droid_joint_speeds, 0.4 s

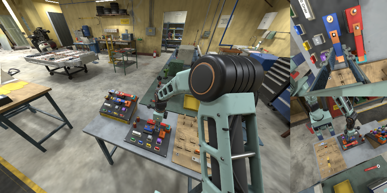R joints -25 31 8 106 -7 43 -54, 440 245 89, 0 0 -100, 100 1 0, 22. Torso joints 399. Base. Camera 1 168 691, 75 30 -59, 37 -93 0

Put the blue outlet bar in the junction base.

[0.00, 0.03, -0.01, 0.03, -0.01, -0.06, 0.01, 1.00, 0.000, 0.000, 0.000, 0.000]
